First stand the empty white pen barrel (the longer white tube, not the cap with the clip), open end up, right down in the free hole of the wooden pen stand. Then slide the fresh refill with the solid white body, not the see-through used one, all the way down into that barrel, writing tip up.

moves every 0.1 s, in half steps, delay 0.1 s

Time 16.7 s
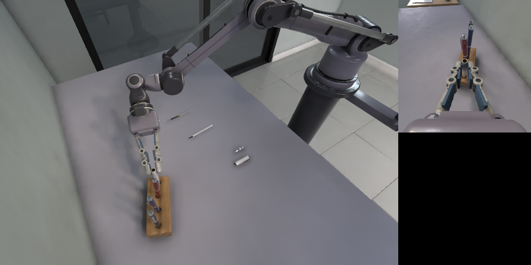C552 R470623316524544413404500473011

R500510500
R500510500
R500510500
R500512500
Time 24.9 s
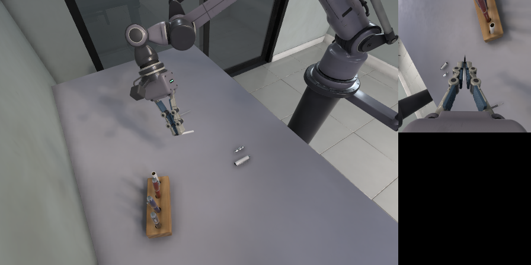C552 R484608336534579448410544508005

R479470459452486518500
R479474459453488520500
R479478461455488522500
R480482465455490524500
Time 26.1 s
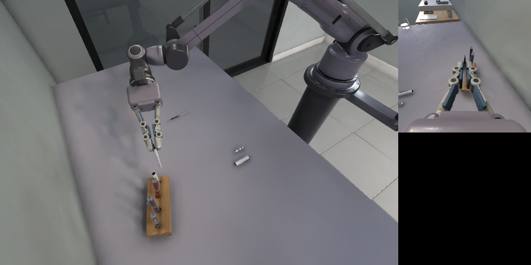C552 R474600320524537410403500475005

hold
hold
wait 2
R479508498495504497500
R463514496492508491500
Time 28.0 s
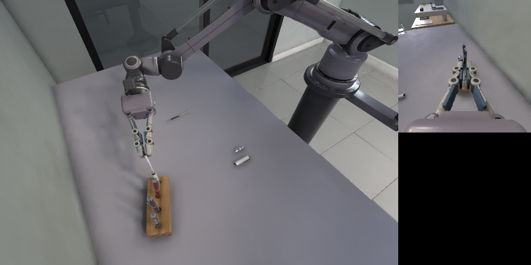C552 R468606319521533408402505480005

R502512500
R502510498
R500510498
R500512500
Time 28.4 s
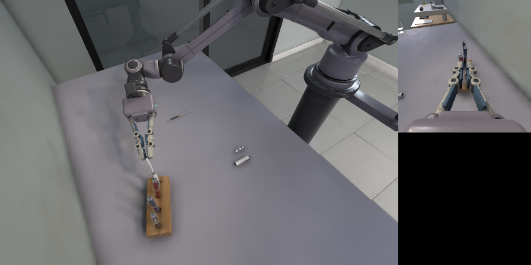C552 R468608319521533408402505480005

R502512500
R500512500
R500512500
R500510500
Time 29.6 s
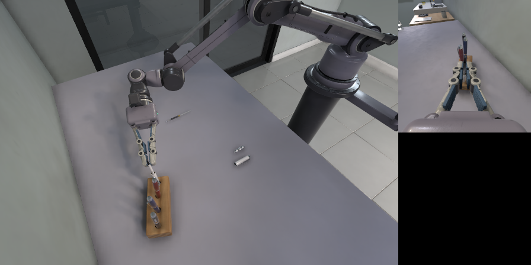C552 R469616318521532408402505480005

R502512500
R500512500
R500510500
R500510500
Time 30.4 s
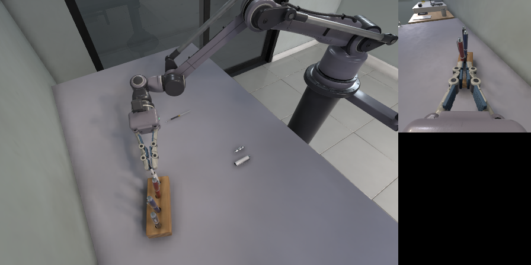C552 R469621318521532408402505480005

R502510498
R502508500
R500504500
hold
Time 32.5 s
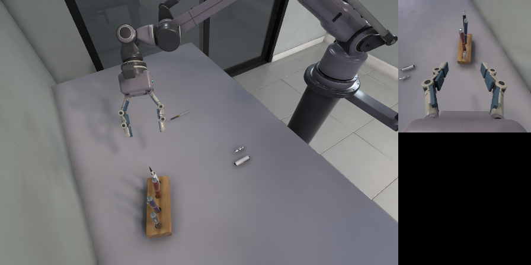C552 R465605336516570430402504481084

R498482511517500505500
R499488506511500502500
R498496502506500501500
hold
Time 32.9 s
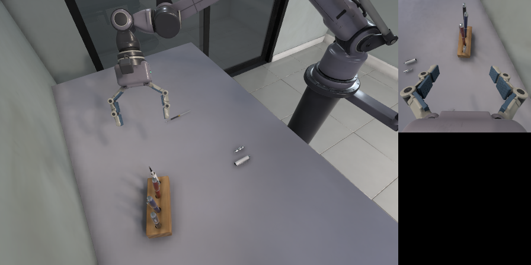C552 R465602338514576437402503482106

R500500500
hold
hold
hold
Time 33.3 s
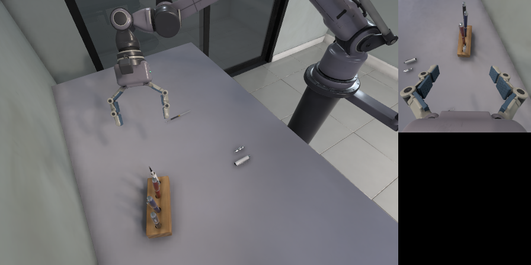C552 R465602338514577437402503482106

hold
hold
hold
hold
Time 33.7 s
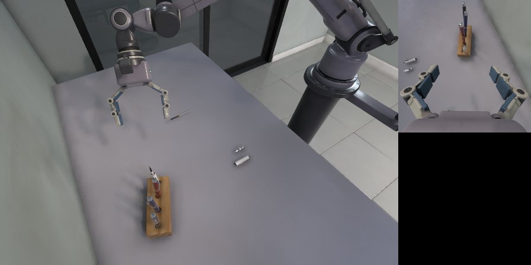C552 R465602338514577437402503482106

done
